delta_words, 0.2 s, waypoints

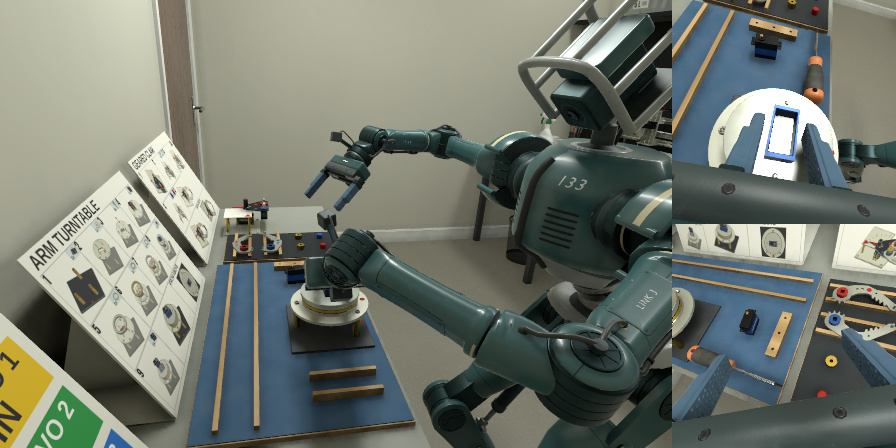R -20 329 1024, -59 65 -48, -63 0 78, 110. L 2 389 703, -14 63 76, 98 0 18, 38. Base. Camera 495, 1 36 93, 100 -3 0

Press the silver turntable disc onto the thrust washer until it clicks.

R left 3 down 4 near 8 ccw 4 close 40 L right 1 up 12 near 4 tipaway 0 B500500500
